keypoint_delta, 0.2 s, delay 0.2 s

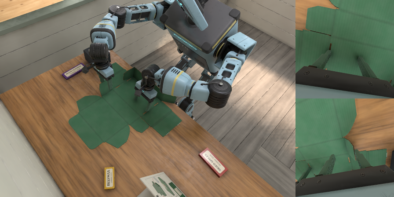R -158 857 714, 7 100 -7, -68 10 73, 61. L 31 923 641, -17 97 -16, -68 0 73, 83. Base. Camera 939, 6 81 59, 100 -7 0

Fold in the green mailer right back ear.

R443539540525477476543503456 L499519499501503506507501498
